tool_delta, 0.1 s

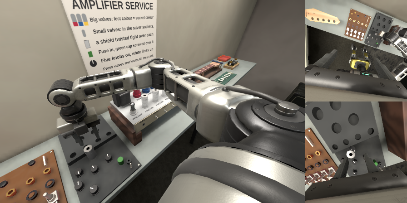R -242 387 266, 0 100 0, 84 0 54, 47. L -351 -81 22, 0 100 0, 67 0 74, 110. Base. Head -48 38. Camera 497, 0 61 79, 100 0 0

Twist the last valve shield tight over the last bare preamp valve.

R499483520500500485500 L500500500 B500500500
